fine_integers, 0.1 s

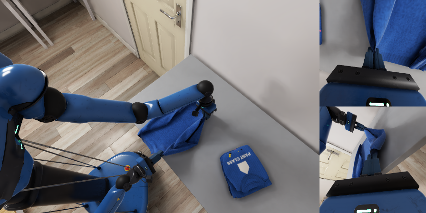R 408 121 54, 77 59 -23, 34 -69 -64, 2. L 668 303 56, 13 -20 -97, -56 79 -24, 7. Base. Camera 479 -71 985, -6 44 -90, 99 -6 -9
40750,12107,5372,-19913,635,-12180,250,66847,30250,5615,-9280,29113,-3499,686,0,0,0

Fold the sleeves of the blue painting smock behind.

40496,12368,5773,-20141,-722,-13176,0,66558,30646,6276,-9196,28891,-4107,555,0,0,-1
